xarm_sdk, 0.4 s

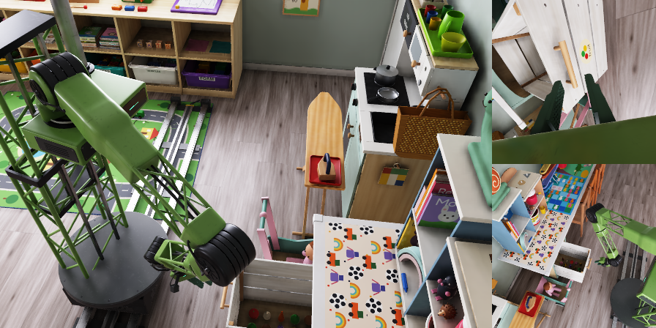R 515 -61 449, 62 17 -77, -74 -21 -64, 36. Base. Camera 963 -737 1891, -28 65 -71, 92 40 0
arm.set_servo_cartesian([514.6, -60.7, 448.9, -140.2, -0.2, -74.2])
arm.set_gripper_position(291)
base.move(0.0, 0.0, 0.0)

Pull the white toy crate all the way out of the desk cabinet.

finish()
